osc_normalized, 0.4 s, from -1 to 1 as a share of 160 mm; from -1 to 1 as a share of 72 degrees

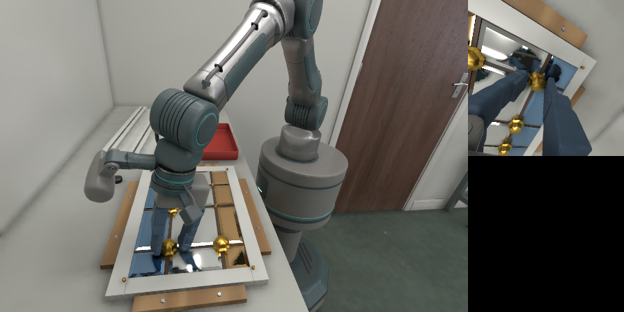R 500 476 34, 20 4 -98, 96 18 20, 33. Base. Camera 440 808 405, -17 -86 -48, -99 15 8

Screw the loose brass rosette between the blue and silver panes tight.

[-0.046, 0.052, 0.003, 0.000, 0.003, 0.650, 0.26, 0.000, 0.000, 0.000]
